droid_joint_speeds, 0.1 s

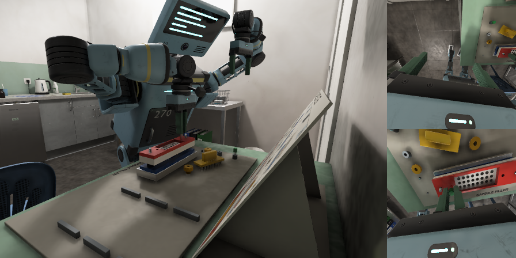R joints 138 46 -94 130 -74 89 -112, 377 -169 116, 0 0 -100, 26 -97 0, 13. L joints 160 41 -87 109 -50 107 -105, 370 177 322, 0 0 -100, 0 -100 0, 110. Torso joints 378. Base. Camera 898 -627 282, -69 69 -23, 70 71 2

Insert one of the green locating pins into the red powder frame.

[-0.07, 0.00, -0.04, 0.03, -0.10, -0.05, 0.02, 1.00, 0.00, 0.00, 0.00, 0.00, 0.00, 0.00, 0.00, 0.00, 0.000, 0.000, 0.000, 0.00]
